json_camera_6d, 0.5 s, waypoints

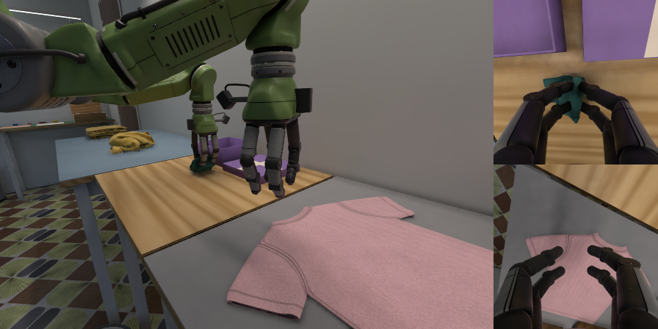R 41 25 367, 4 96 29, 44 -27 85, 36, tips 18 -26 146, 18 26 147, -18 26 146, -18 -26 146. L -132 -14 763, 0 94 34, 54 29 -79, 4, tips 19 10 146, 18 -10 145, -18 -11 146, -18 11 146. Base. Camera 241, -4 -96 -28
{"right": {"position": [0.041, 0.025, 0.367], "rotation": [-0.897, -0.094, 0.432, 0.441, -0.274, 0.855], "gripper": 0.036, "thumb": [0.018, -0.026, 0.146], "index": [0.018, 0.026, 0.147], "middle": [-0.018, 0.026, 0.146], "ring": [-0.018, -0.026, 0.146]}, "left": {"position": [-0.132, -0.014, 0.763], "rotation": [0.840, -0.188, 0.508, 0.542, 0.286, -0.790], "gripper": 0.004, "thumb": [0.019, 0.010, 0.146], "index": [0.018, -0.010, 0.145], "middle": [-0.018, -0.011, 0.146], "ring": [-0.018, 0.011, 0.146]}, "base": [0.000, 0.000, 0.000]}

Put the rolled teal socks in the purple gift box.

{"right": {"position": [0.041, 0.025, 0.367], "rotation": [-0.897, -0.092, 0.433, 0.441, -0.274, 0.855], "gripper": 0.036, "thumb": [0.018, -0.026, 0.146], "index": [0.018, 0.026, 0.147], "middle": [-0.018, 0.026, 0.146], "ring": [-0.018, -0.026, 0.146]}, "left": {"position": [-0.157, -0.029, 0.788], "rotation": [0.782, -0.209, 0.587, 0.585, -0.078, -0.807], "gripper": 0.000, "thumb": [0.019, -0.009, 0.136], "index": [0.018, 0.016, 0.131], "middle": [-0.018, 0.017, 0.131], "ring": [-0.018, -0.017, 0.131]}, "base": [0.000, 0.000, 0.000]}
